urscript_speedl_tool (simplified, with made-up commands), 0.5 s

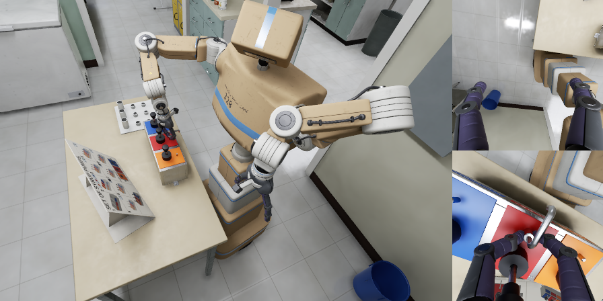R -196 939 827, 10 99 3, 76 -6 -65, 7, tips 0 -11 144, 0 13 146. L 144 650 344, 0 100 0, -57 0 82, 126, tips 0 74 146, 0 -74 147. Base. Camera 1093, 8 78 63, 100 -10 0

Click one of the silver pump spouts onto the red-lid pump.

right: speedl(in_tool([0.000, 0.000, 0.018, -0.01, -0.01, 0.00]), a=5)
right: rq_move(255)
right: set_thumb([0.000, -0.001, 0.002])
right: set_index([0.000, 0.000, 0.000])
left: speedl(in_tool([-0.001, -0.001, 0.000, 0.00, 0.00, 0.00]), a=5)
left: rq_move(0)
left: set_thumb([0.000, 0.000, 0.000])
left: set_index([0.000, 0.000, 0.000])
set_base([0.000, 0.000, 0.000])
